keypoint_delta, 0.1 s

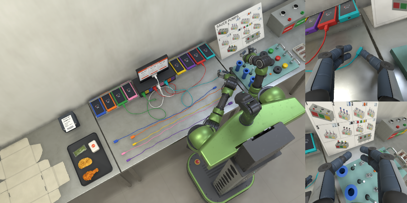R 522 1609 1137, 13 53 84, 96 -27 3, 20, tips 0 -19 145, 12 17 146, -12 18 146. L 363 1810 1098, -39 51 76, 91 31 26, 21, tips 0 20 146, 12 -18 146, -12 -19 147. Base. Camera 2608, -9 90 43, 100 10 0

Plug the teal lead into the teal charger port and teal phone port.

R500500500505499500496501500t500499500i500499500m500500500 L498500499499499501506502504t500500500i500500500m500500500 B500500500
